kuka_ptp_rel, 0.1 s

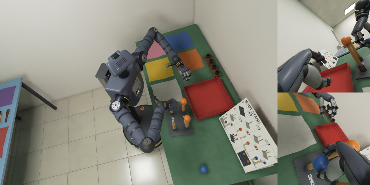R joints 95 38 -109 133 54 -49 49, 377 -19 141, 0 -1 -100, 51 86 -1, 40, tips 15 17 124, 24 72 125, 6 71 125, -10 43 56, -22 42 50. L joints 16 86 -54 116 -143 -32 -147, 444 242 156, 44 -64 -63, -48 43 -77, 44, tips 15 -17 124, 23 -76 125, 6 -77 125, -10 -40 66, -22 -39 59. Torso joints 698. Base. Camera 599 -632 1489, -33 43 -84, 93 31 -21

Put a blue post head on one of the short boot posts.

R: PTP_REL {A1 -0.34, A2 0.02, A3 -0.13, A4 -0.07, A5 -0.44, A6 0.06, A7 0.06}
R: GRIP(24.9)
L: PTP_REL {A1 0.03, A2 -0.04, A3 0.00, A4 -0.05, A5 -0.08, A6 0.02, A7 0.09}
L: GRIP(44.3)
